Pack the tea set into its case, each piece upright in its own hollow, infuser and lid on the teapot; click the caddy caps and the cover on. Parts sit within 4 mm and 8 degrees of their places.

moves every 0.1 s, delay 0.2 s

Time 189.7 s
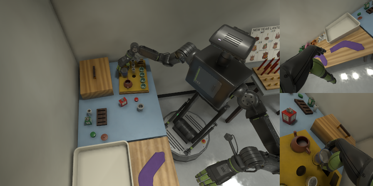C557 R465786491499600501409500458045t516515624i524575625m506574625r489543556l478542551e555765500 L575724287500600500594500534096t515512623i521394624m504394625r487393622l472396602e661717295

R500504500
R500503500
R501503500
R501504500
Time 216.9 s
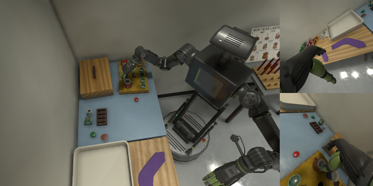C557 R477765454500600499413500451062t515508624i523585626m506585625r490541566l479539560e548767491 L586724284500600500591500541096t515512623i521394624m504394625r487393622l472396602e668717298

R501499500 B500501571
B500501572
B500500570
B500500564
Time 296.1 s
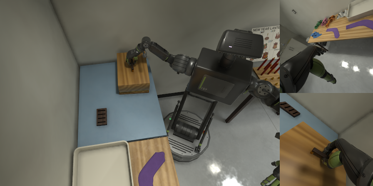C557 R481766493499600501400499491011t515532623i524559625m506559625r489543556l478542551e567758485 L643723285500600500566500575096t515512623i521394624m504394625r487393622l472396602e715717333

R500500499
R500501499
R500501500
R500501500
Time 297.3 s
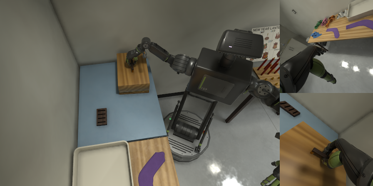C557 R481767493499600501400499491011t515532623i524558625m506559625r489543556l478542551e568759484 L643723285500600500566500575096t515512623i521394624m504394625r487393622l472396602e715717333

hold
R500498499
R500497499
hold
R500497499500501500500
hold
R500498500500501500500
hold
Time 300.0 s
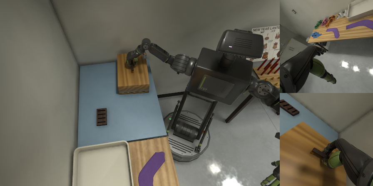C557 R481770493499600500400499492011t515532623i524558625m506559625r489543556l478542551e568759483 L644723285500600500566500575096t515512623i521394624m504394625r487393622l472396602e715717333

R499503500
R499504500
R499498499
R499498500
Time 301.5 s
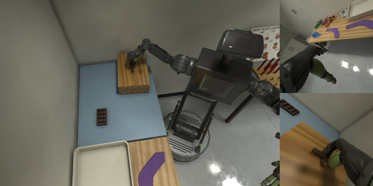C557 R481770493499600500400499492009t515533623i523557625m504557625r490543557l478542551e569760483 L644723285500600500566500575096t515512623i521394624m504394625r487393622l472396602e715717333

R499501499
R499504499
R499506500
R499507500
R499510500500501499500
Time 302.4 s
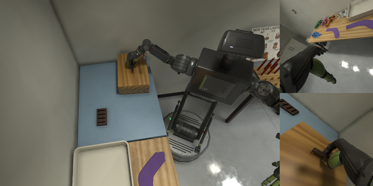C557 R482770492497600501400497493009t515533623i522557625m506558625r490543556l478542551e569760482 L644724284500600500566500575096t515512623i521394624m504394625r487393622l472396602e714717333

R499519500
R498499500499500499500
R499498500
hold
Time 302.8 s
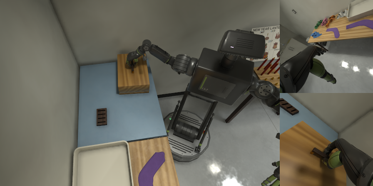C557 R481771493497600502400497493009t515532623i521556624m507556624r490543556l478542551e569760482 L644724284500600500566500575096t515512623i521394624m504394625r487393622l472396602e714717333

hold
hold
hold
R500502499500500499500t502523492i499489496m498490496
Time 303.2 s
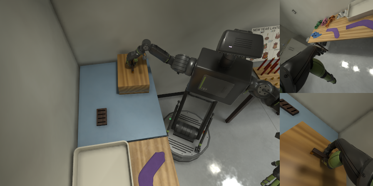C557 R481771493497600501400497493009t515531624i521556624m507556624r490543556l478542551e569760482 L644723285500600500566500575096t515512623i521394624m504394625r487393622l472396602e714717333

Rt501500500i500499500m500499500
Rt500498500i500502500m500502500
R500501500t500496500i500504500m501504500
Rt500492500i500511500m501512500r500499502l500499501
R500498500t500479500i500524500m500523500r500497503l501498505
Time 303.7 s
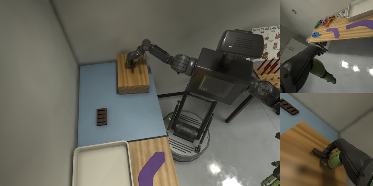C557 R481771492498600501400498493014t515529624i521558625m507558625r490543556l478542551e569760482 L644724285500600500566500575096t515512623i521394624m504394625r487393622l472396602e715717333

R500493499t500478500i501526500m499527500r500498506l500499504
R501488499t500485500i502518500m499518500r500499504l501498504
R506480495l501499504
R513473491t500499500r500500502l501499504
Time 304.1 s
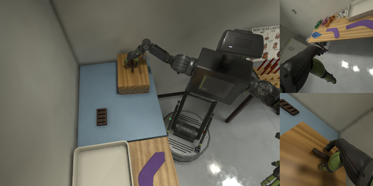C557 R482769492498600501400498493060t515508624i522583625m507583625r490540561l478540555e569759483 L644723285500600500566500575096t515512623i521394624m504394625r487393622l472396602e715717333

R519468488r500500502
R522467487i500501500r500500502
R519472488r500500502l500500501
R514478491r500500502e501494506
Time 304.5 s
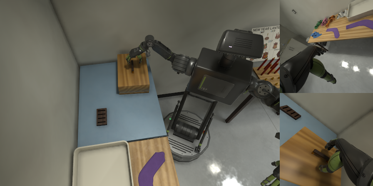C557 R488757489498600501400498493066t515506624i523587625m507587625r490540563l479539559e571756486 L644723285500600500566500575096t515512623i521394624m504394625r487393622l472396602e715717333

R509485494r500500502
R505491496
R502496498
hold
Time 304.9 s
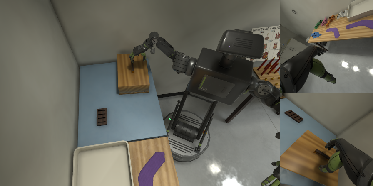C557 R494749486498600501400498493067t515506624i523588625m507587625r490540566l479539559e572753489 L644724285500600500566500575096t515512623i521394624m504394625r487393622l472396602e715717333

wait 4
R498500499
hold
hold
hold
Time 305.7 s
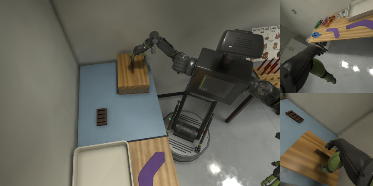C557 R495748485498600501400498493067t515506624i523588625m507587625r490540566l479539559e572753489 L644723285500600500566500575096t515512623i521394624m504394625r487393622l472396602e714717333

hold
hold
hold
hold
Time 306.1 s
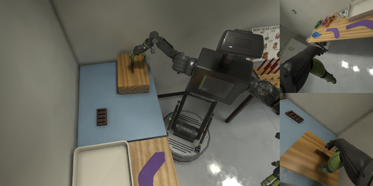C557 R494748485498600501400498493067t515506624i523588625m507587625r490540566l479539559e572753489 L644723285500600500566500575096t515512623i521394624m504394625r487393622l472396602e714717333

hold
hold
hold
hold
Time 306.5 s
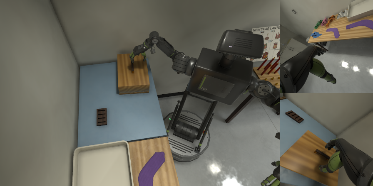C557 R494748485498600501400498493067t515506624i523588625m507587625r490540566l479539559e572753489 L644723285500600500566500575096t515512623i521394624m504394625r487393622l472396602e714717333

done
